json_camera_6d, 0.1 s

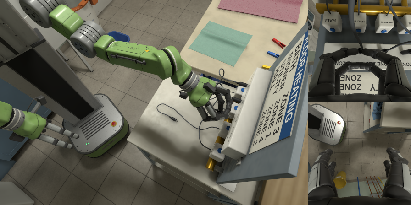R -339 108 595, 27 39 88, 87 29 -39, 126, tips 18 -74 147, 18 74 147, -18 74 147, -18 -74 147. L 230 33 542, 77 57 27, 47 -81 35, 7, tips 18 13 132, 18 -11 132, -18 -5 129, -18 6 129. Camera 748, -10 -45 -89
{"right": {"position": [-0.339, 0.108, 0.595], "rotation": [0.412, -0.874, 0.257, 0.871, 0.294, -0.394], "gripper": 0.126, "thumb": [0.018, -0.074, 0.147], "index": [0.018, 0.074, 0.147], "middle": [-0.018, 0.074, 0.147], "ring": [-0.018, -0.074, 0.147]}, "left": {"position": [0.230, 0.033, 0.542], "rotation": [-0.423, 0.145, 0.894, 0.473, -0.807, 0.355], "gripper": 0.007, "thumb": [0.018, 0.013, 0.132], "index": [0.018, -0.011, 0.132], "middle": [-0.018, -0.005, 0.129], "ring": [-0.018, 0.006, 0.129]}}

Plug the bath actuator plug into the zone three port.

{"right": {"position": [-0.339, 0.108, 0.595], "rotation": [0.412, -0.874, 0.257, 0.871, 0.294, -0.394], "gripper": 0.126, "thumb": [0.018, -0.074, 0.147], "index": [0.018, 0.074, 0.147], "middle": [-0.018, 0.074, 0.147], "ring": [-0.018, -0.074, 0.147]}, "left": {"position": [0.231, 0.034, 0.542], "rotation": [-0.423, 0.143, 0.895, 0.477, -0.805, 0.354], "gripper": 0.000, "thumb": [0.018, -0.001, 0.122], "index": [0.019, 0.010, 0.118], "middle": [-0.018, 0.011, 0.119], "ring": [-0.018, -0.010, 0.119]}}
